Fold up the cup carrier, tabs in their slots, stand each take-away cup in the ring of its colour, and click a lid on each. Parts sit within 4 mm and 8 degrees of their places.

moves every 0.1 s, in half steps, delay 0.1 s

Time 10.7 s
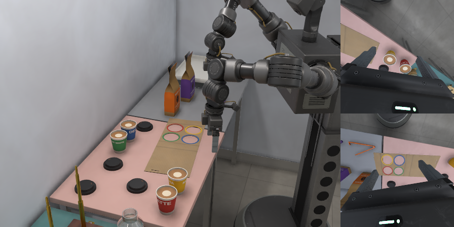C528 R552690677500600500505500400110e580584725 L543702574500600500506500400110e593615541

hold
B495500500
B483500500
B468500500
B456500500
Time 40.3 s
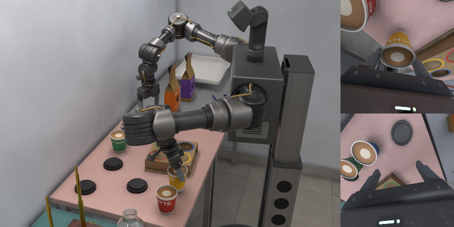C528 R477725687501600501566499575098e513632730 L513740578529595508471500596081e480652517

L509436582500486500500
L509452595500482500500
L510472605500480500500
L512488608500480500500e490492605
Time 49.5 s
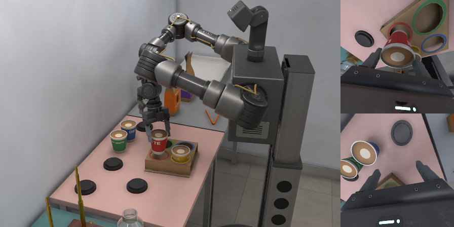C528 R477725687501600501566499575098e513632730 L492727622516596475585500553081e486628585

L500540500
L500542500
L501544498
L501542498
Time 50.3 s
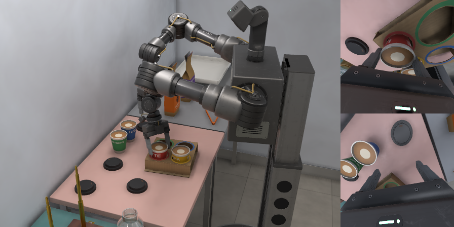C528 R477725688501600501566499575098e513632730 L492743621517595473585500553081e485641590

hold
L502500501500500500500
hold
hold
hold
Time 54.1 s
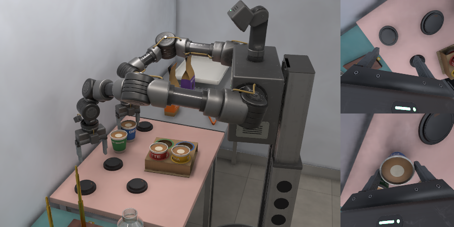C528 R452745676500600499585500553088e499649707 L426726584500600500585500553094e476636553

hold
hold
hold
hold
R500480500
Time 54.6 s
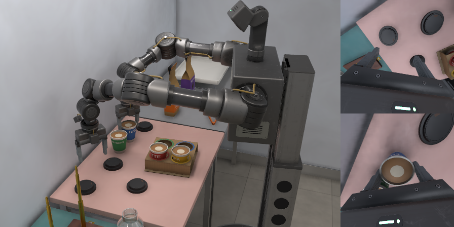C528 R452745676500600499585500553081e499649707 L426726584500600500585500553094e476636553

R504460498
R522442489e508454513
R546434476
R571444465
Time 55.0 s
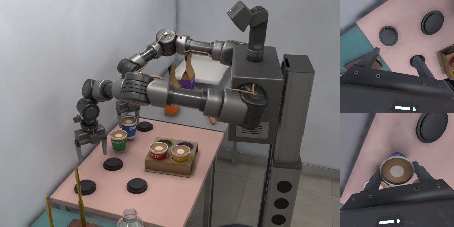C528 R455737674500600499585500553081e500641710 L426726584500600500585500553094e476636553

R588462454
R596474450e508468506
R597476449501500498500e505462493
R600484448e501474488
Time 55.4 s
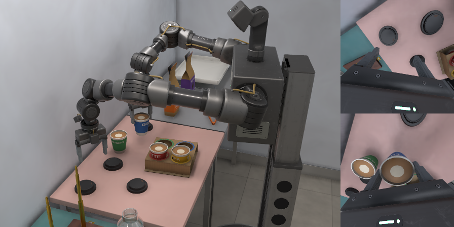C528 R471729666500600500585501553081e502636713 L426726584500600500585500553094e476636553

R601492446e495488482
R600496448e491494474
R600496448e487496466
R598496447e484498450
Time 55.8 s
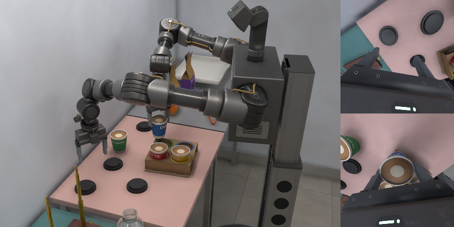C528 R493727655500600500585500553081e502633709 L426726584500600500585500553094e476636553

R598498447e483494434
R592498450e483496430
R580496459
R552498475
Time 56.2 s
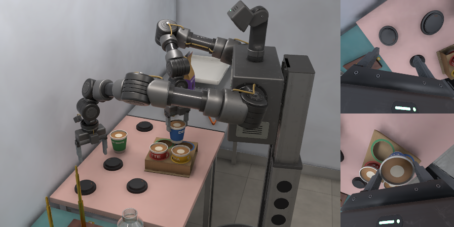C528 R513727644500600500585500553081e498632697 L426726584500600500585500553094e476636553

R522498489
R508500496
hold
R500498500
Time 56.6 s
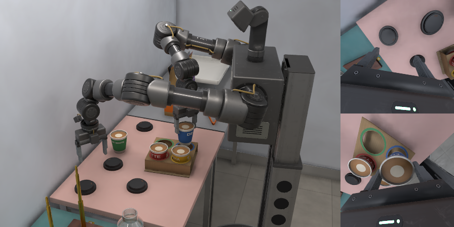C528 R521727641500600500585500553081e497632690 L426726584500600500585500553094e476636553

hold
hold
hold
R500526500
R498554499
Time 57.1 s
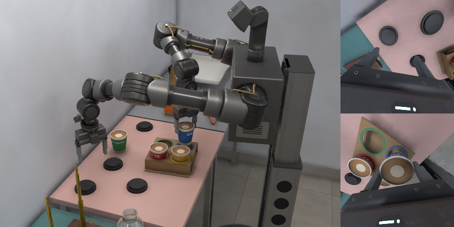C528 R520727641500600500585500553081e497632690 L426726584500600500585500553094e476636553

R498564499
R498562499
R502546501
R503530500
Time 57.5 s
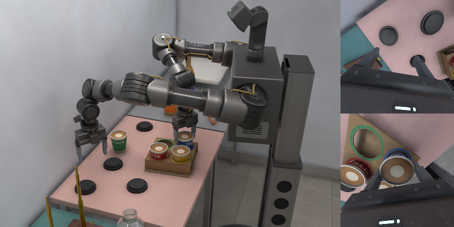C528 R520741641501600500585499553081e495645689 L426726584500600500585500553094e476636553

R501516498
R500508500500500500513
R500502500
hold
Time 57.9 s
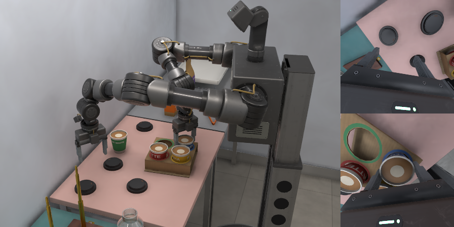C528 R520744641501600500585499553085e494650689 L426726584500600500585500553094e476636553

hold
hold
hold
R500468500
R497434500499500502504e507434500
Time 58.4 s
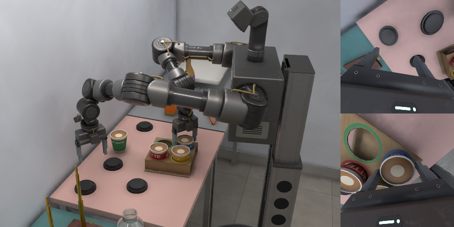C528 R520742640501600500585499553094e494647689 L426726584500600500585500553094e476636553

R486424502e511420512
R468436504
R437464510
R409490514
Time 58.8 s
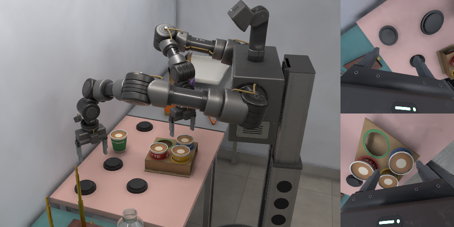C528 R515729641500600500585501553098e496635692 L426726584500600500585500553094e476636553

R398504516
R395508517
R395508514e501504508
R395508514e500502497
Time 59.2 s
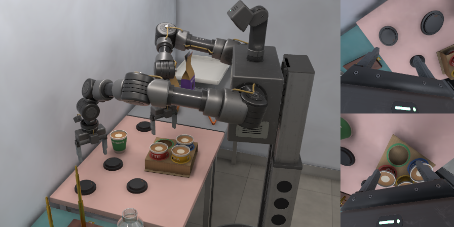C528 R490730645501600500585500553098e498636700 L426726584500600500585500553094e476636553

R395508514e496504488
R395508514
R394508516
R395508514
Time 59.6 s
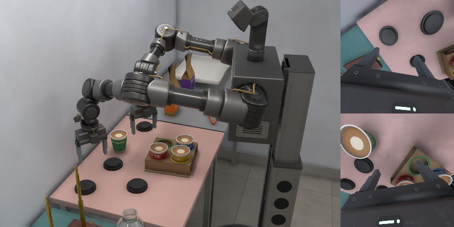C528 R470732648501600499585500553098e497636697 L426726584500600500585500553094e476636553

R395510514
R399508512
R417506510
R442506506
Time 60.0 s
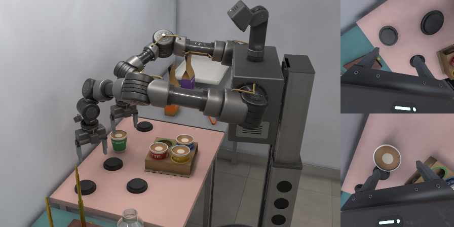C528 R447733651501600499585500553098e494641684 L426726584500600500585500553094e476636553

R471504504
hold
hold
hold
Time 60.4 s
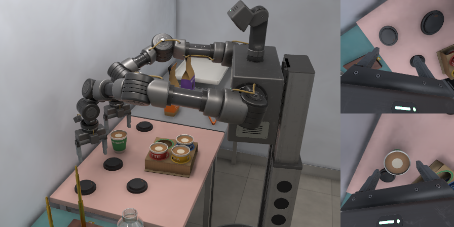C528 R443734651500600500585500553098e494643680 L426726584500600500585500553094e476636553

hold
R500530500502500501490
R500556500
R503556500
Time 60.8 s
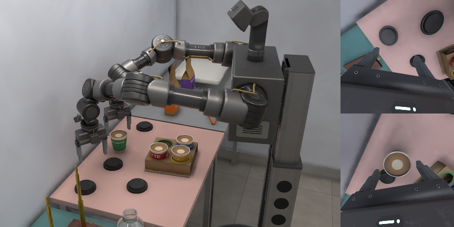C528 R443740651500600500585500553098e494647679 L426726584500600500585500553094e476636553

R499538502
R500520500
R503506500
hold
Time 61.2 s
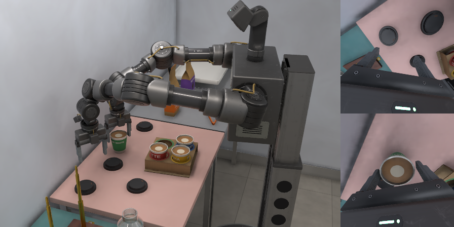C528 R443745651500600500585500553089e494651679 L426726584500600500585500553094e476636553

R500498500500500500491
R500500500
hold
hold
R503482500
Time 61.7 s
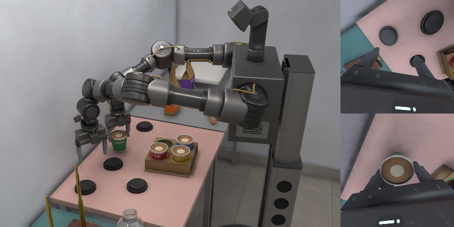C528 R443745651500600500585500553082e494651679 L426726584500600500585500553094e476636553

R510464500
R534448497e505446538
R563444493
R586448492
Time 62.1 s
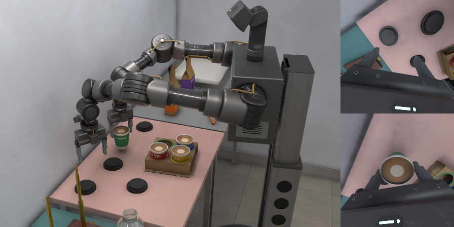C528 R448737651499600500585500553082e494645683 L426726584500600500585500553094e476636553

R597456490
R605464490
R606472489
R610484487e511480532
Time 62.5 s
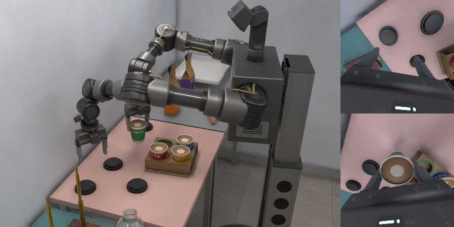C528 R472728649499600500585501553082e498635699 L426726584500600500585500553094e476636553

R611490488
R603494489
R586498492
R558500494
